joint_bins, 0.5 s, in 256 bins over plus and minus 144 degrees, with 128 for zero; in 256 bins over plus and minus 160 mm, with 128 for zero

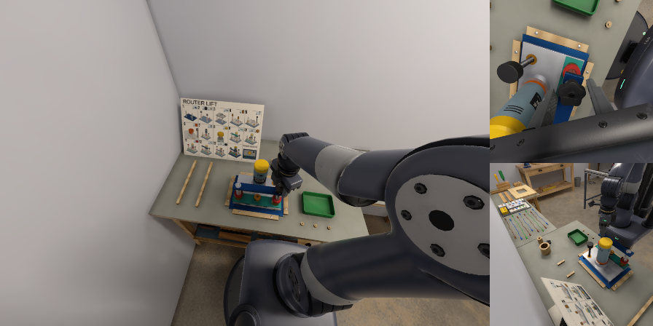R joints -16 8 116 0 56 73, 330 79 172, 0 0 -100, -84 -55 0, 47. Torso joints 528. Base. Head 9 52. Camera 14 165 707, 61 9 -79, 15 -99 0

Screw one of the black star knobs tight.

128 128 128 128 128 73 110 128 128 128 128 128 128
